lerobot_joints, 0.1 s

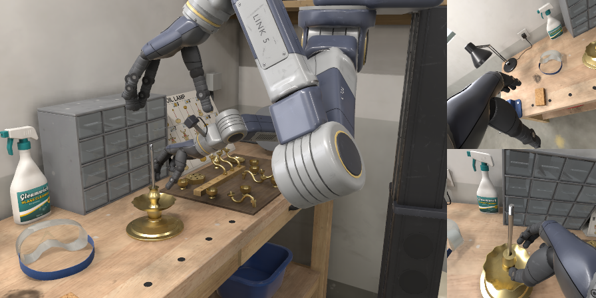R joints 17 19 -69 94 -27 -70 99, 509 14 138, 38 37 -84, 83 -53 14, 46, tips 15 16 124, 23 78 125, 6 78 125, -10 41 66, -21 39 59. L joints -92 -66 147 123 82 -115 15, 322 374 413, 0 0 -100, -100 0 0, 96, tips 15 12 123, 21 -106 124, 4 -106 125, -13 -107 122, -28 -104 102. Torso joints 761. Base. Camera 47 1016 536, 27 -92 -28, -96 -28 0
{"right_j1.pos": 17.4, "right_j2.pos": 19.3, "right_j3.pos": -69.2, "right_j4.pos": 94.1, "right_j5.pos": -26.9, "right_j6.pos": -70.2, "right_j7.pos": 99.5, "right_grip.pos": 48, "right_thumb_x.pos": 15.1, "right_thumb_y.pos": 16.3, "right_thumb_z.pos": 124.4, "right_index_x.pos": 23.5, "right_index_y.pos": 77.7, "right_index_z.pos": 125.2, "right_middle_x.pos": 6.2, "right_middle_y.pos": 77.7, "right_middle_z.pos": 125.0, "right_ring_x.pos": -10.1, "right_ring_y.pos": 40.5, "right_ring_z.pos": 66.4, "right_little_x.pos": -21.2, "right_little_y.pos": 39.3, "right_little_z.pos": 59.2, "left_j1.pos": -91.9, "left_j2.pos": -66.3, "left_j3.pos": 146.6, "left_j4.pos": 123.5, "left_j5.pos": 81.7, "left_j6.pos": -114.6, "left_j7.pos": 15.3, "left_grip.pos": 100, "left_thumb_x.pos": 15.0, "left_thumb_y.pos": 12.0, "left_thumb_z.pos": 123.1, "left_index_x.pos": 21.1, "left_index_y.pos": -105.7, "left_index_z.pos": 124.2, "left_middle_x.pos": 4.0, "left_middle_y.pos": -106.2, "left_middle_z.pos": 125.3, "left_ring_x.pos": -12.5, "left_ring_y.pos": -106.9, "left_ring_z.pos": 121.5, "left_little_x.pos": -28.1, "left_little_y.pos": -104.4, "left_little_z.pos": 102.2, "t1.pos": 760.8, "forward.pos": 0.0, "left.pos": 0.0, "turn_left.pos": 0.0}

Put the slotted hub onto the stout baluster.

{"right_j1.pos": 19.0, "right_j2.pos": 18.7, "right_j3.pos": -69.6, "right_j4.pos": 94.7, "right_j5.pos": -26.6, "right_j6.pos": -69.2, "right_j7.pos": 98.1, "right_grip.pos": 49, "right_thumb_x.pos": 15.2, "right_thumb_y.pos": 14.4, "right_thumb_z.pos": 124.4, "right_index_x.pos": 23.5, "right_index_y.pos": 79.2, "right_index_z.pos": 125.3, "right_middle_x.pos": 6.2, "right_middle_y.pos": 79.2, "right_middle_z.pos": 125.0, "right_ring_x.pos": -10.2, "right_ring_y.pos": 40.5, "right_ring_z.pos": 66.4, "right_little_x.pos": -20.9, "right_little_y.pos": 39.4, "right_little_z.pos": 59.3, "left_j1.pos": -91.8, "left_j2.pos": -66.2, "left_j3.pos": 146.7, "left_j4.pos": 123.5, "left_j5.pos": 81.8, "left_j6.pos": -114.6, "left_j7.pos": 15.3, "left_grip.pos": 100, "left_thumb_x.pos": 15.0, "left_thumb_y.pos": 12.0, "left_thumb_z.pos": 123.1, "left_index_x.pos": 21.1, "left_index_y.pos": -105.7, "left_index_z.pos": 124.2, "left_middle_x.pos": 4.0, "left_middle_y.pos": -106.2, "left_middle_z.pos": 125.3, "left_ring_x.pos": -12.5, "left_ring_y.pos": -106.9, "left_ring_z.pos": 121.5, "left_little_x.pos": -28.1, "left_little_y.pos": -104.4, "left_little_z.pos": 102.2, "t1.pos": 760.8, "forward.pos": -0.3, "left.pos": -0.1, "turn_left.pos": 0.0}
